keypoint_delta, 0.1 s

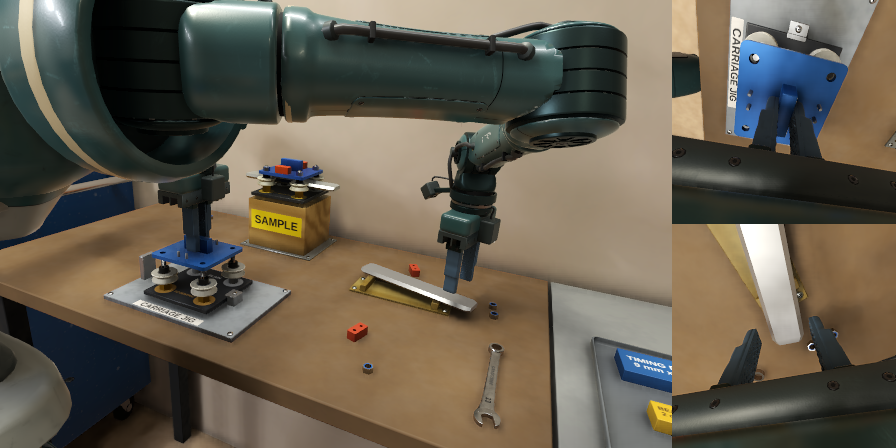R 222 304 655, 0 100 1, 64 -1 77, 53. L -209 265 661, 0 100 -1, 41 1 91, 13. Base. Camera 365, 2 32 95, 100 -6 0

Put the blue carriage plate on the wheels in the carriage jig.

R500500500 L500505500495499488506500512
